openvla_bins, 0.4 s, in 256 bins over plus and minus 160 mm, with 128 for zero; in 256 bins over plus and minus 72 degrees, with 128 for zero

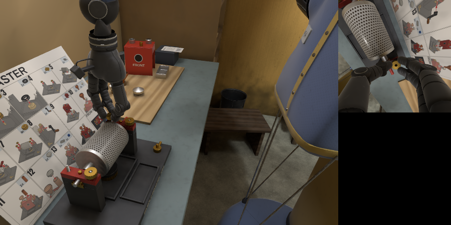R -154 0 623, -5 82 57, -73 -42 54, 12, tips 0 -17 176, 15 16 178, -15 18 178. Camera 1293, 3 -84 -55

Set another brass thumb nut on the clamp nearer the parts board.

128 130 129 128 128 128 28 128 120 130 128 135 130 128 134 129
